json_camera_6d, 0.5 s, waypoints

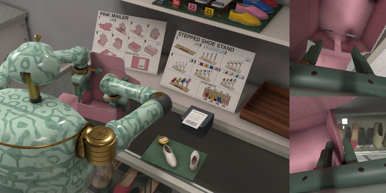R -108 62 1688, 21 56 80, 92 18 -36, 25. L -296 -19 1713, -2 80 60, -36 56 -75, 66. Base. Camera 1105, 2 -80 -60
{"right": {"position": [-0.108, 0.062, 1.688], "rotation": [0.345, -0.811, 0.473, 0.915, 0.179, -0.361], "gripper": 0.025}, "left": {"position": [-0.296, -0.019, 1.713], "rotation": [0.931, 0.231, -0.282, -0.365, 0.556, -0.747], "gripper": 0.066}, "base": [0.000, 0.000, 0.000]}

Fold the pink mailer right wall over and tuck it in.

{"right": {"position": [-0.101, 0.077, 1.700], "rotation": [0.341, -0.812, 0.474, 0.908, 0.155, -0.388], "gripper": 0.011}, "left": {"position": [-0.296, -0.009, 1.719], "rotation": [0.932, 0.231, -0.280, -0.363, 0.554, -0.749], "gripper": 0.067}, "base": [0.000, 0.000, -0.001]}
